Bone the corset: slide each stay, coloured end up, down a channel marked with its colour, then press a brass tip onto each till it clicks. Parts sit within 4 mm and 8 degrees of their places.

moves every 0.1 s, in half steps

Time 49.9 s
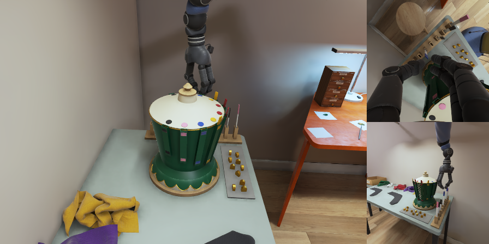C531 R517598470511599500564492423012t500482677i515517678m485516678e610471475

R500498496
hold
hold
R500510498
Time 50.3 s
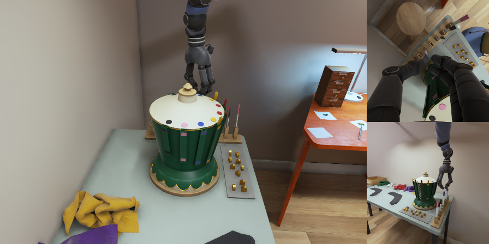C531 R517598470511599500564493424012t500482677i515517678m485516678e610471475

R500524498
R500538496
R500540496
R502530498
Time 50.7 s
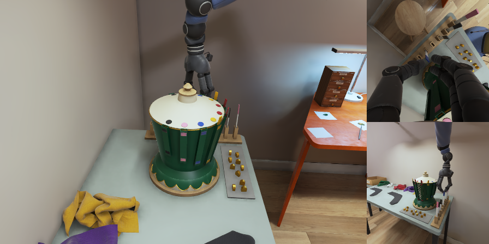C531 R517606470511599500564493424012t500482677i515517678m485516678e608475476

R502518498
R502508496
hold
hold
Rt500504500i500496500m500496500
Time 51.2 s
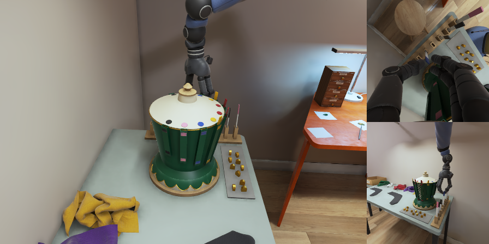C531 R517608470511599500564493424012t500482677i515517678m485516678e608477477

R500496498498500500500t500505500m500495500
Rt500505500i500495500m500495500
Rt500505500i500495500m500494500
Rt500505500i500495500m500495500
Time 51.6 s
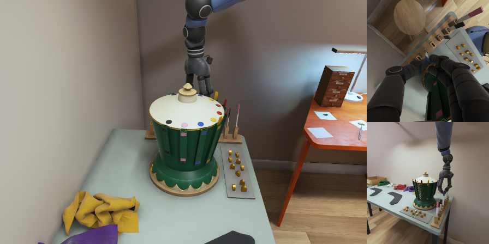C531 R517608470511599499564492424000t500488677i515511678m485510678e608477477

Rt500504500i500495500m500495500
Rt500502499i500498499m500498499
Rt500506497i500496498m500495498
Rt500509496i500494497m500493497
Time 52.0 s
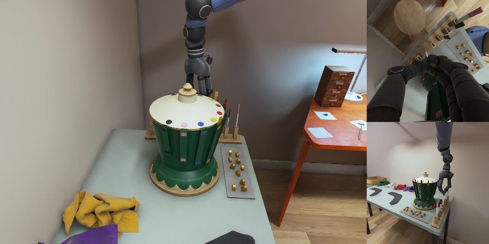C531 R517608470511599499564492424000t500492676i515508677m485506677e608477477

Rt500509496i500493497
hold
R500494496t500507497
R500480496
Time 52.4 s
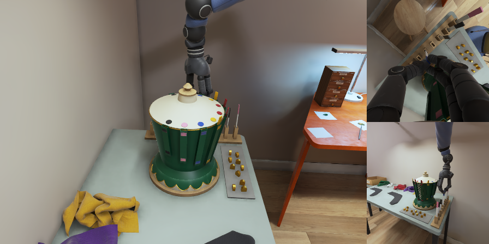C531 R517608470511599499564492424000t500493675i515508677m485505677e608477477

R500460496e502480492
R500432498e507462486
R502408496
R502388494502502500500
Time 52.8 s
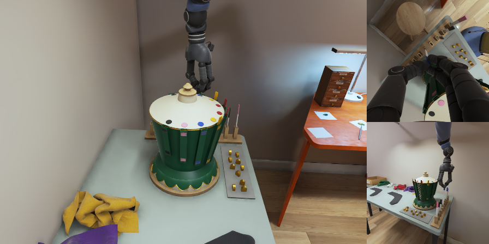C531 R517596470511599499564492424000t500493675i515508677m485505677e611469475

R502376490502506500500
R505372480502514500500e519440477
R508376468504524502500e521434473
R510380452506534502500e526420461
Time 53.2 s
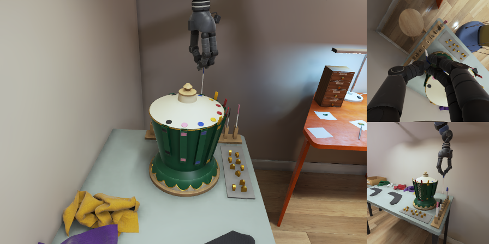C531 R518567466509600500554496416000t500493675i515508677m485505677e617455471

R515386437506540504500e526428463
R514396421506544504500e526426457
R512406410504546504500e522434457
R509420398504546504500e514442457
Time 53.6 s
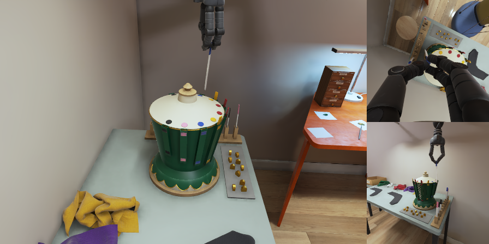C531 R521546449505600502524501403000t500493675i515508677m485505677e624438462

R505434388504544506500e508450454
R500448380504544506500e498464460
R496458376502544506500e485480469
R494468374502544506500e482474457
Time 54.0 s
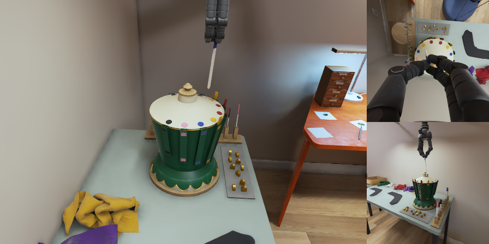C531 R521536425501600505492505400000t500493675i515508677m485505677e625429453

R492476373500544506500e478472449
R492484369500544506500i500493497e470486457
R490492371500540506500e459502468
R487508385500532506500e453512474
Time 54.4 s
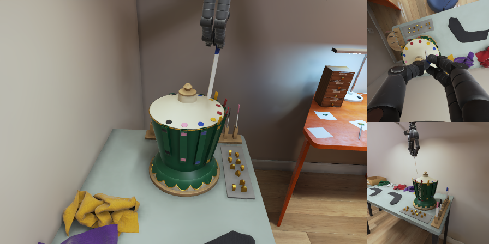C531 R518534399498600506463505407000t500493675i515508677m485505677e619425443

R487524401500522504500e451518480
R489538429498512502500e456524490
R494544456498506502500
R497538482
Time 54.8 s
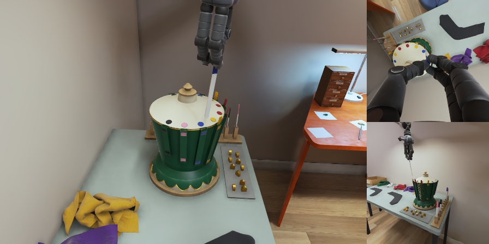C531 R516542386497600507455504411000t500493675i515508677m485505677e610428439

R498526494
R500510498
R500502496500500500500
hold
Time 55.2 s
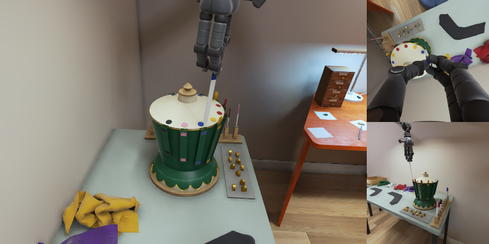C531 R516544386496600506455504411000t500493675i515508677m485505677e609430440

R500498496
hold
hold
hold
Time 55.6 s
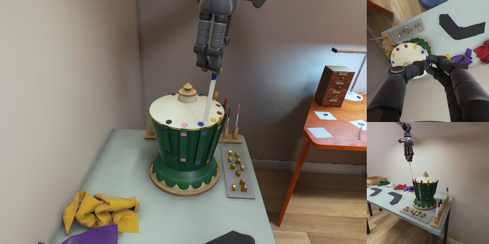C531 R516544387496600506455504411000t500493675i515508677m485505677e608430440

hold
hold
R500508496502500500500
R498518498
R498524500502502500500t500506497
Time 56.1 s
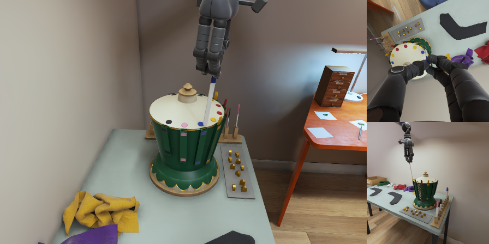C531 R516547387497600507455505411000t500493675i515508677m485505677e607431440

R498522500
R498522500502500500500
R498524502
R500536502
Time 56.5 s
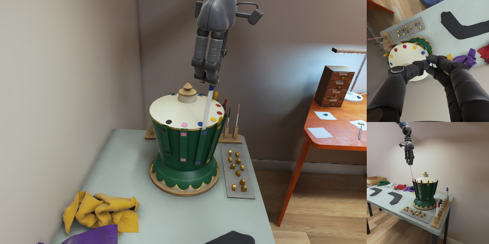C531 R515553388497600508454505411000t500493675i515508677m485505677e605434441

R498550506e483526513
R496566510e477534515
R496580510e471546521
R495588512e467554522
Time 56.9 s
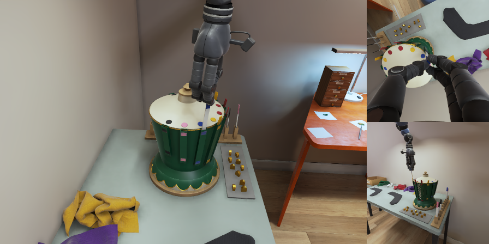C531 R515568390497600508454506411000t500493675i515508677m485505677e600441444

R495584512e471552521
R496574510e475546519
R498562508e477540515
R498542504
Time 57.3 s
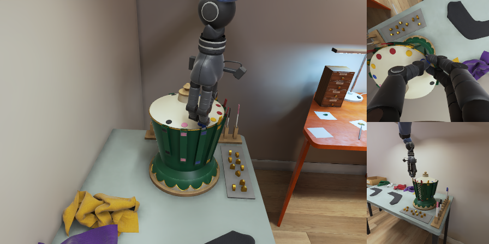C531 R514583393497600508454506411000t500493675i515508677m485505677e595450447

R498528500
R500512498
hold
hold
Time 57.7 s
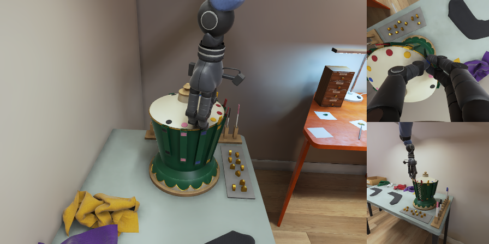C531 R514586393497600508454505411000t500493675i515508677m485505677e593452448

hold
R498498496502482498500t500503499i500496499m500497499
R498500496502466496500t500499500i500499500m500499500
R498498494502470496500t500498500i500502500m500502500
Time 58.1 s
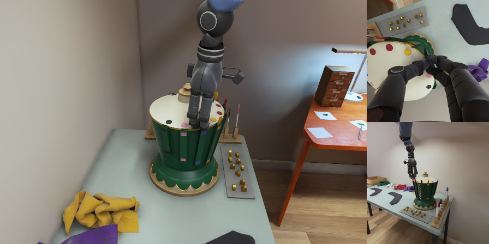C531 R513586393497600508468507405000t500492676i515508678m485505677e593452446

R500492494502484496500t500497500i500503500m500503500
R502476494t500497500i500504500m500504500
R502458494500498500500t500492500i500508500m500509500e514476493
R500438502500504502500i500506500m500509500e524468495
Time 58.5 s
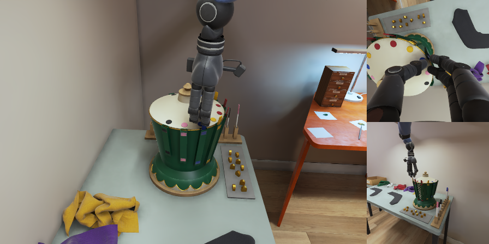C531 R513580392498600509473508404004t500486676i515514677m485511677e594448445

R495426518500512500500t500494501m500507501e530468501
R484422551498532502500m500504501e535478518
R474428581496554504500e538492534
R467438605496574506500e536508546
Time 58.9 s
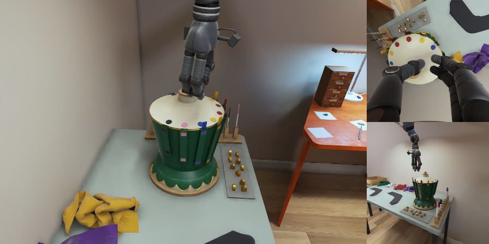C531 R509565405497600507446505416012t500482677i515516678m485516678e602443448

R465454612496586508500e526522547
R464476614496592508500e518534549
R466496617494594508500e510544549
R468520615494592506500e504558550
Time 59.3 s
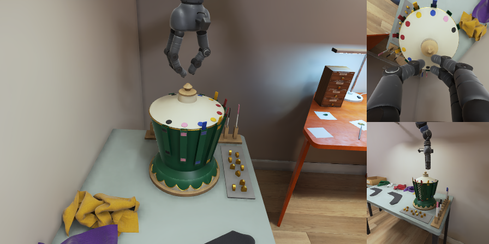C531 R502561430496600504406498467012t500482677i515517678m485517678e607449458

R469536613496592506500e498568550
R471554609496592506500e492578550
R473562605494592506500e492580548
R475568599494590506500e490584544
